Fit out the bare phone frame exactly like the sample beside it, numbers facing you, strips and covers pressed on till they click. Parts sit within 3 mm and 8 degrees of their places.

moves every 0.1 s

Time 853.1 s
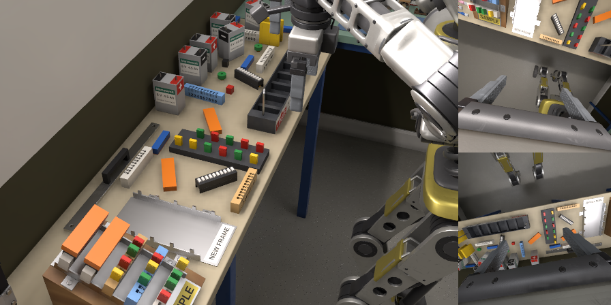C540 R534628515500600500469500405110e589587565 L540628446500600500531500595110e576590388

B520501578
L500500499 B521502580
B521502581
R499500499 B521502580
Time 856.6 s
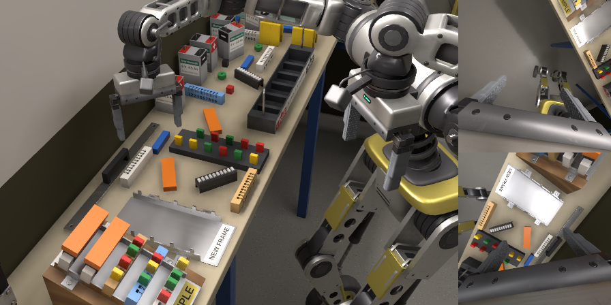C540 R466666470501599490409497459110e507621536 L558628400500600500470500595110e623590375

R470553539505540498500e495531514
R477548538505536499500e497529515
R483541534504530499500e499524514
R488533529504524500500e499518510
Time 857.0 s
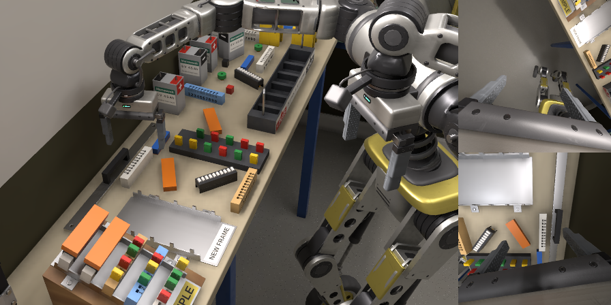C540 R455688487500600496401501516110e505634542 L558628400500600500470500595110e623590375

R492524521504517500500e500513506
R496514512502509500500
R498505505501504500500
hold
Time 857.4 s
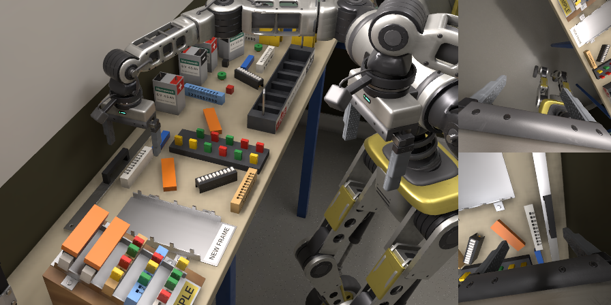C540 R451697495500600500407500537110e505638543 L558628401500600500470500595110e623590375

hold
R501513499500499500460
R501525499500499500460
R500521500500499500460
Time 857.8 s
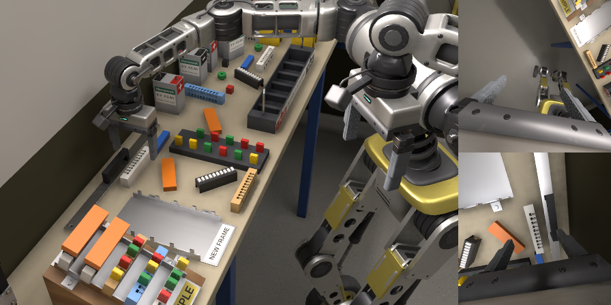C540 R452703495500600500407500537072e505640543 L558628401500600500470500595110e623590375

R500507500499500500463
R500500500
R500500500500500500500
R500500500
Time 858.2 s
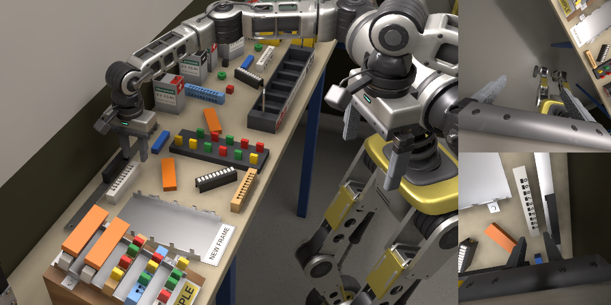C540 R452704495500600500407500537035e505641543 L558628401500600500470500595110e623590375

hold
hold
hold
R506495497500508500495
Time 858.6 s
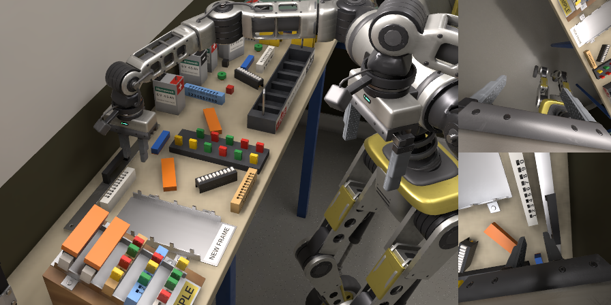C540 R452704495500600500407500537035e505641543 L558628401500600500470500595110e623590375

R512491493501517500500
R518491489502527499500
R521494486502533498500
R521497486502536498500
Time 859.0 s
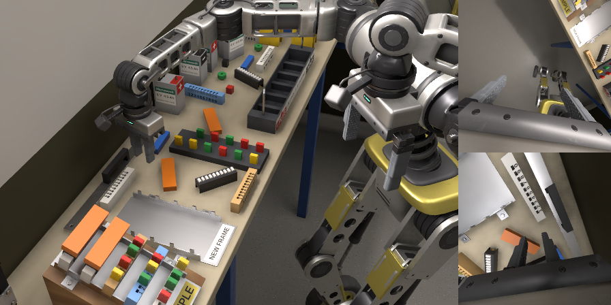C540 R459701491502600502426500567030e505639544 L558628400500600500470500595110e623590375

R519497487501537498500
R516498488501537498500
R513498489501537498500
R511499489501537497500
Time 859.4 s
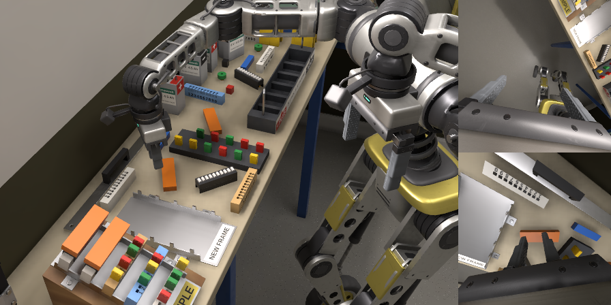C540 R466700485505600502472500596030e505639543 L558628401500600500470500595110e623590375

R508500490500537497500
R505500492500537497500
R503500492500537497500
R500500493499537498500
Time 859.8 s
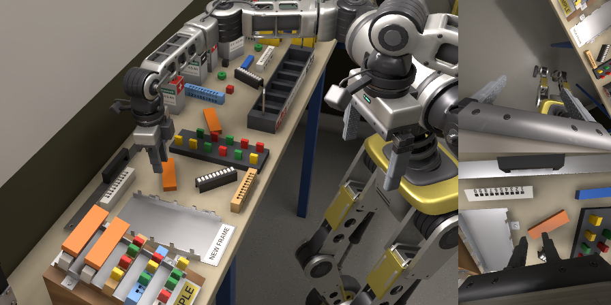C540 R468700482510600497527500596030e505640541 L558628401500600500470500595110e623590375

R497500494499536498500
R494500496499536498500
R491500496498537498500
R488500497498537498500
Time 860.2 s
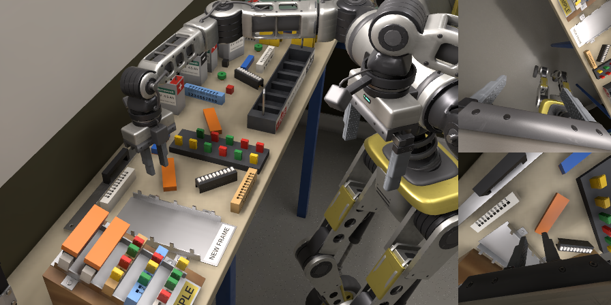C540 R466700480509599491568500574030e505640542 L558628401500600500470500595110e623590375

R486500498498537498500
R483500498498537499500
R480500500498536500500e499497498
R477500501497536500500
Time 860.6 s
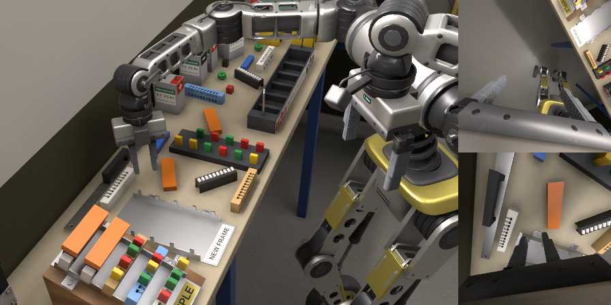C540 R460700479504599484596500527030e505640541 L558628400500600500470500595110e623590375

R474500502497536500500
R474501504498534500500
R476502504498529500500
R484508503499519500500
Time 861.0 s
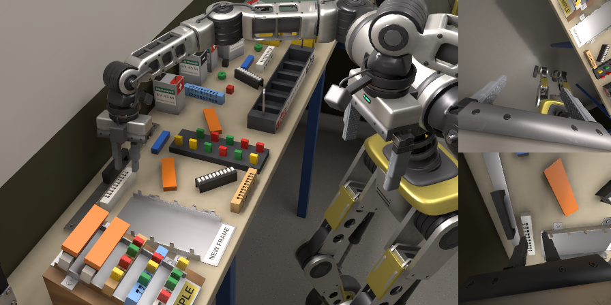C540 R448700480494598480596500471030e505640539 L558628400500600500470500595110e623590375

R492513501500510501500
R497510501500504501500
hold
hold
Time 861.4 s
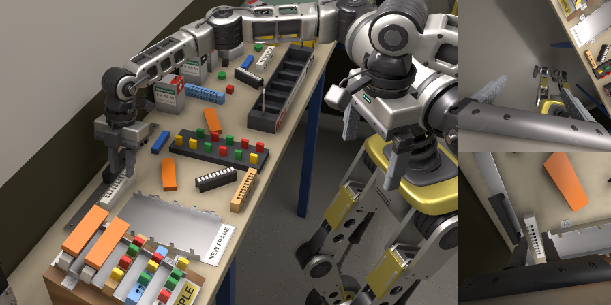C540 R446704481492598481593500462030e505642538 L558628401500600500470500595110e623590375

hold
hold
R495500489500499500505
R491500480
R494500483
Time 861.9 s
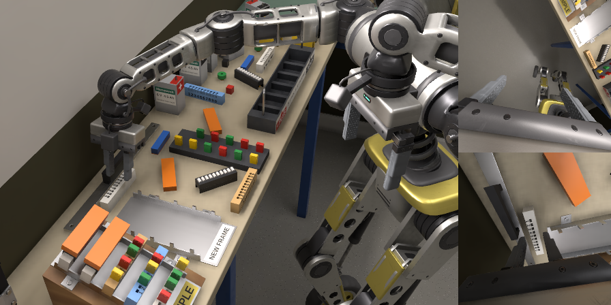C540 R444704477492598481593500463035e505643530 L558628401500600500470500595110e623590375

hold
hold
hold
hold
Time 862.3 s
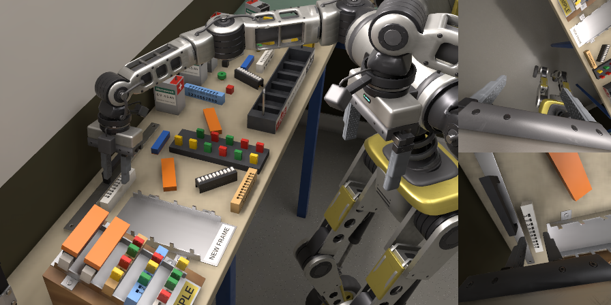C540 R443704475492598481593500463035e506643528 L558628401500600500470500595110e623590375

R500507501
R500515502
R500519501
R500518499
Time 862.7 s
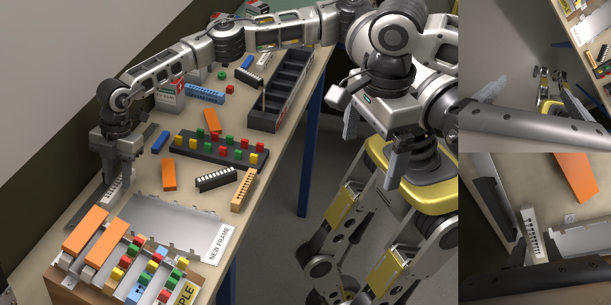C540 R443709476492598481593500463035e506645528 L558628401500600500470500595110e623590375

R500515500
R499510500
R500505500
hold
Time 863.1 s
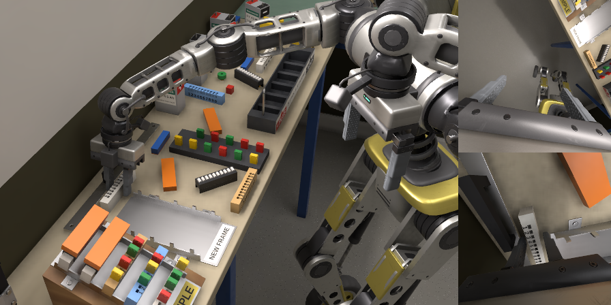C540 R443714476492598481593500463035e506648526 L558628400500600500470500595110e623590375

R500500500
hold
R500500500500500500465
hold
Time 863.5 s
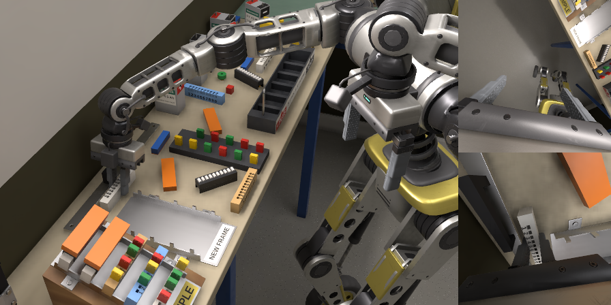C540 R443714476492598481593500463019e506648526 L558628400500600500470500595110e623590375

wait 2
R500498500
R501485499500498500500
R504472497500493500500
R512470492500481500500
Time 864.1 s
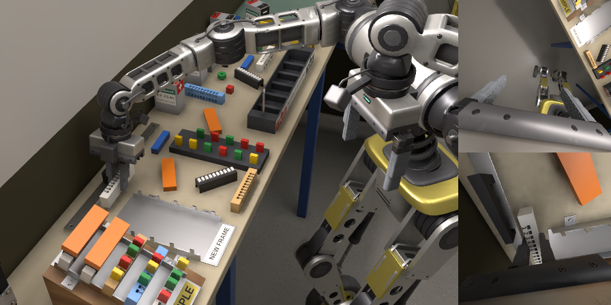C540 R444708475493598480594500467019e506645528 L558628400500600500470500595110e623590375

R519475487500469499500
R522482484500463499500
R523489484500462500500
R523493485500462500500
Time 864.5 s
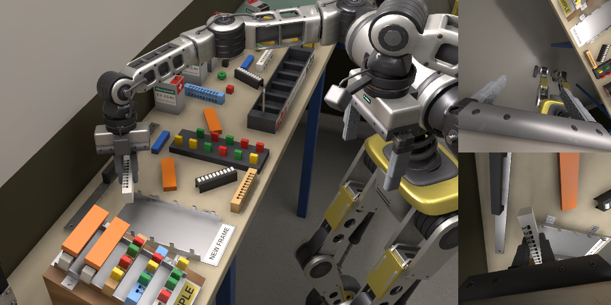C540 R453700469504598480598500518019e506641526 L558628400500600500470500595110e623590375

R522495485500462500500
R522496485500462500500
R522498486500463500500
R522498486500463500500
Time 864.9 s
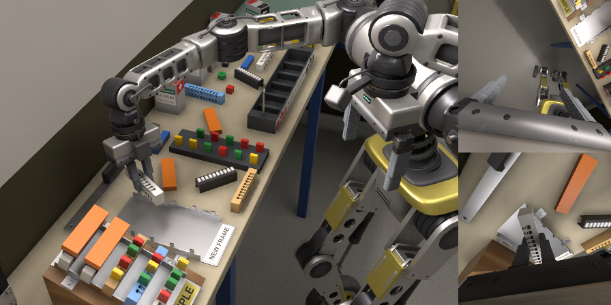C540 R461698463513598484578500562019e507641520 L558628400500600500470500595110e623590375

R522499486500462500500
R521500486500462500500
R521500487500463500500
R521500487500463500500
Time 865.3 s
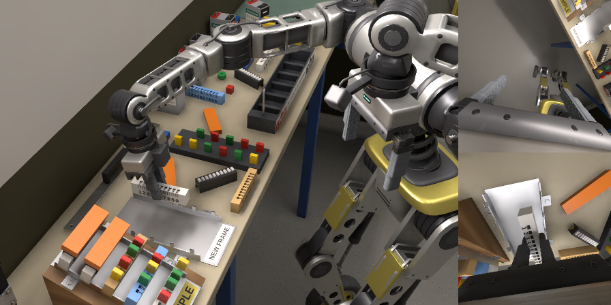C540 R471698456520598495526500596019e509641512 L558628400500600500470500595110e623590375

R520500487500462500500
R520500486500462500500
R520500486500463500500
R520501487500463500500
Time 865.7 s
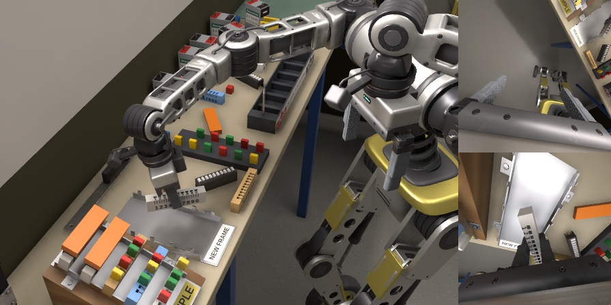C540 R480698450520598507471500596019e512640504 L558628400500600500470500595110e623590375

R520501486499462500500
R519501486500462500500
R519502486500463500500
R517503487500466500500
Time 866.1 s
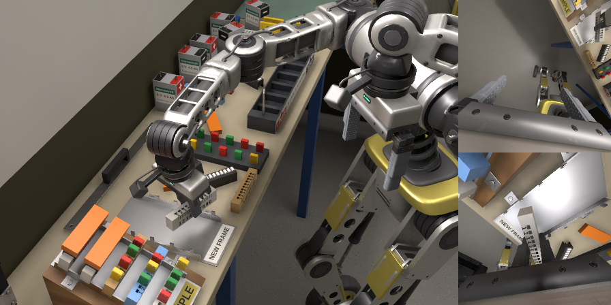C540 R488698444513598516424500565019e515640499 L558628400500600500470500595110e623590375

R514505489500470499500
R510511493500480499500
R506515496500490500500
R502511499
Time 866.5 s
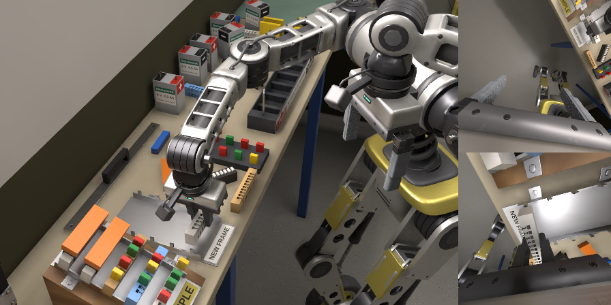C540 R493703441508598520408500538019e517642496 L558628400500600500470500595110e623590375

R500504499499499500500
hold
hold
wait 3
R500502500501500500500
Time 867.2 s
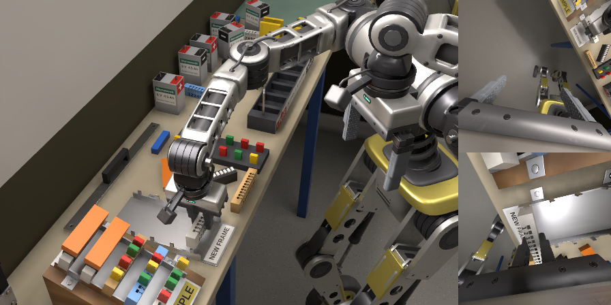C540 R493704441508598519407500537019e517642496 L558628400500600500470500595110e623590375

R499505499
R500507499
R500509500
R500511501
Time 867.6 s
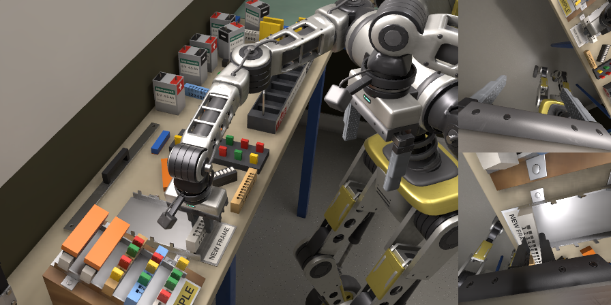C540 R493707440508598520407500537019e518644494 L558628400500600500470500595110e623590375

R500512500
R500512501
R500512501
R501514502
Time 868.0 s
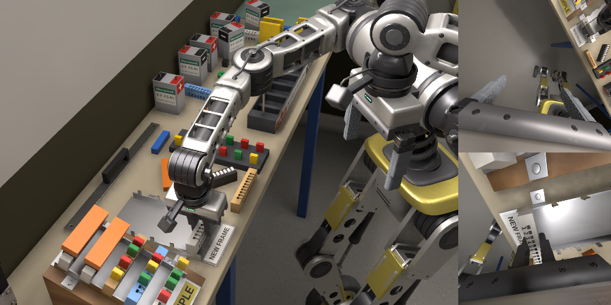C540 R493709440508598520407500537019e519645494 L558628401500600500470500595110e623590375

R501515502
R501510501
R500504501
R500500500
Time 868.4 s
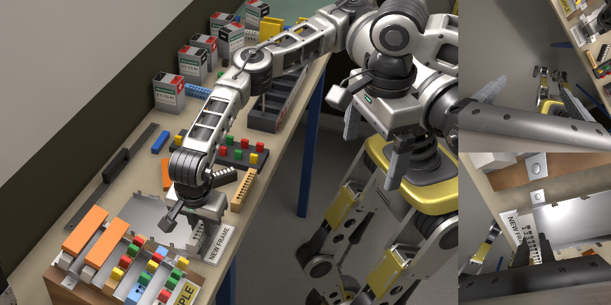C540 R493709440508598520407500537019e519645494 L558628401500600500470500595110e623590375

R500498500
R500497500
hold
hold
R500497500500500500515
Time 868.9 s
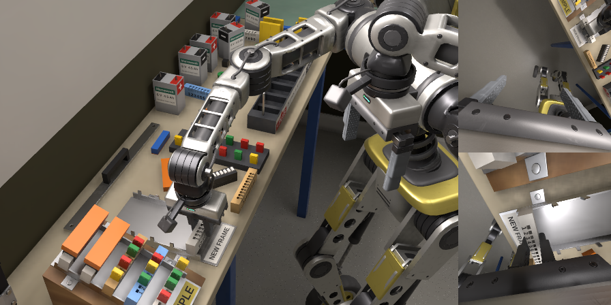C540 R493709440508598520407500537019e519645494 L558628400500600500470500595110e623590375

hold
hold
hold
R500493500
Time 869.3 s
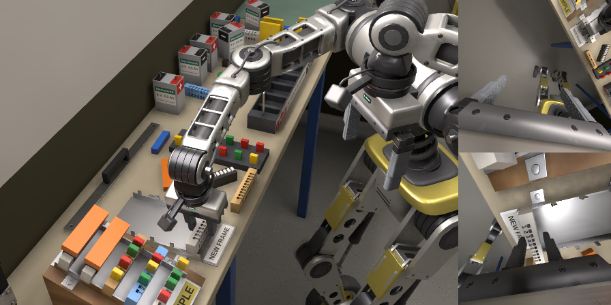C540 R493708440508598519407500537034e519645494 L558628401500600500470500595110e623590375

R500479500
R500474509500503500500
R500482524498509501500
R499489536497513501500e472487552
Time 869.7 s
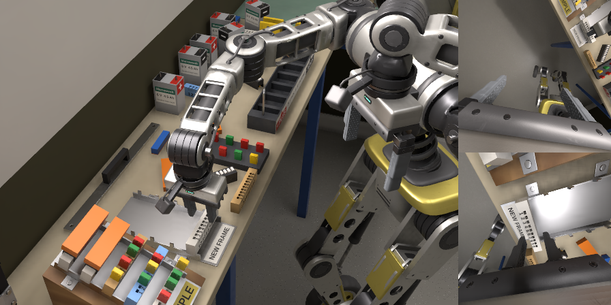C540 R493699445508598518410499543034e513640502 L558628400500600500470500595110e623590375

R499493545496516501500e475488560
R500495553496519502500e480490568
R499498560496522503500
R498499562496523503500
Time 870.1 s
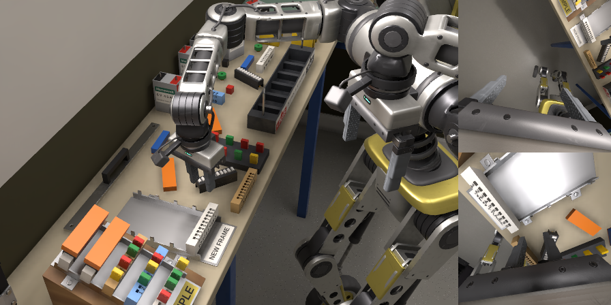C540 R492697467508599510425499566034e505635531 L558628400500600500470500595110e623590375

R498499562496522503500
R498499562497522504500
R498499562498522504500
R497500562498522505500
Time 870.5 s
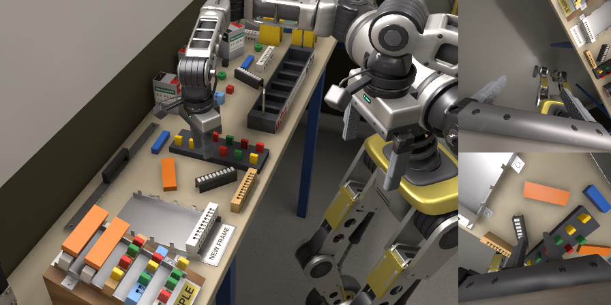C540 R492697490504600503447500585034e509635562 L558628400500600500470500595110e623590375

R497501563498523505500
R498500563498523505500
R498500563499522505500
R497500563500522505500
